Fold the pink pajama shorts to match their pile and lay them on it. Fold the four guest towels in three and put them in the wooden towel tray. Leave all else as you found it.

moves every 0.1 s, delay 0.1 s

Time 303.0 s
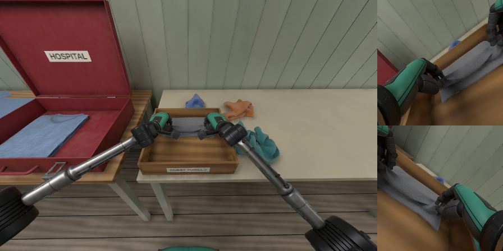C542 R522606363486588545487454588000t516544622i523557626m503558626r487550621l472552609e581595254 L475606362513588545488546412000t517456622i522439626m504441625r488447622l472446609e400577265 E500533

R500507493 L500507493501500500500
R500504496 L500504496
hold
hold
R501500499501500501500 L500500499
R501501497 L500501497
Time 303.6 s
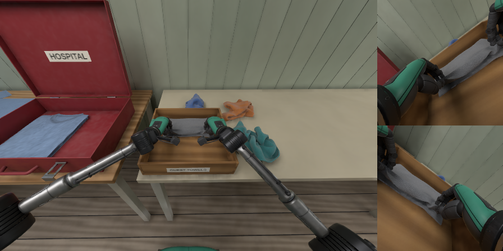C542 R522609360486588545487454588000t516544622i523557626m503558626r487550621l472552609e582596251 L475609360513588546488547413000t517456622i522439626m504441625r488447622l472446609e399579263 E500533

R500502495501500500500 L500502495
R500502494 L500502494501500500500
R500502494501501500500 L500502494
R500502494 L500502494
R500502495501500500500 L500502495
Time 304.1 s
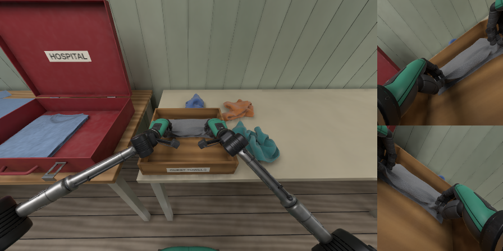C542 R523610358486587547488452587000t516544622i523557626m503558626r487550621l472552609e583597248 L475610358513588546488548413000t517456622i522439626m504441625r488447622l472446609e398580261 E500533

R501501496 L500502496
Le498497500
hold
hold
hold
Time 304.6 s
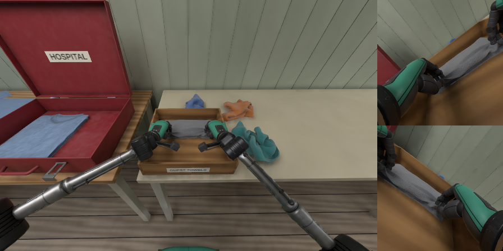C542 R523611356486587547488451586000t516544622i523557626m503558626r487550621l472552609e583598246 L475611356513588547488548413000t517456622i522439626m504441625r488447622l472446609e397580260 E500533

hold
R500500500
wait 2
L501499499
hold
L500500500501500500500
hold
Rt503528485i497480491m501489494r500501501l500501500 L500500500t503473486i498520492m501509496r500499500l500498500
